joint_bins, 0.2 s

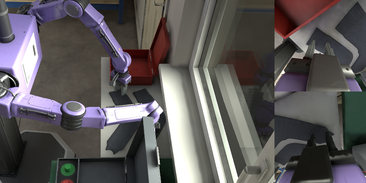R joints 84 12 75 39 -54 -90 54, 660 -155 43, 0 0 -100, -1 -100 0, 36. L joints 128 -14 7 94 15 -38 76, 512 134 43, 0 0 -100, 83 -56 0, 36. Torso joints 694. Base. Camera 568 -1078 1384, 2 67 -74, 100 5 7

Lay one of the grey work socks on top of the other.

130 134 124 139 129 131 145 98 120 132 126 113 124 119 120 96 128 128 128 128
